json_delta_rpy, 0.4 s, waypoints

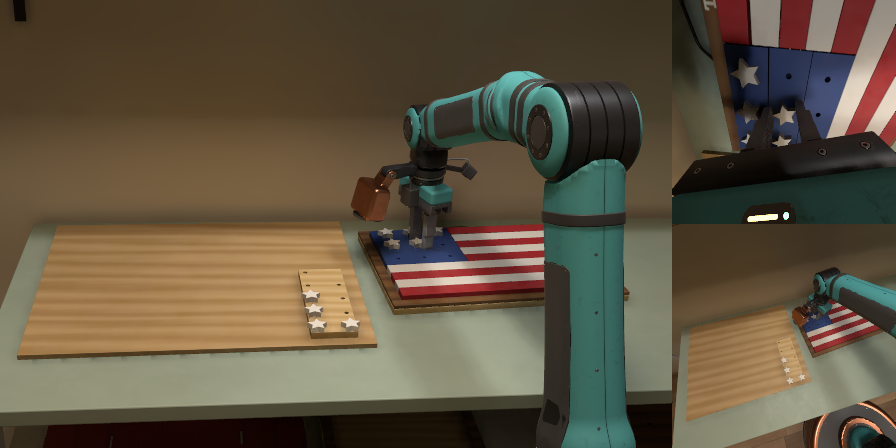R 702 284 43, 0 -1 -100, -78 -63 0, 31. Camera -910 201 823, 89 14 -43, 17 -98 5

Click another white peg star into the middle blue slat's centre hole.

{"arm": {"position": {"x": 0.1, "y": 0.2, "z": 0.4}, "rotation": {"roll": 0.1, "pitch": 0.0, "yaw": 0.0}, "grip": 0.42}}
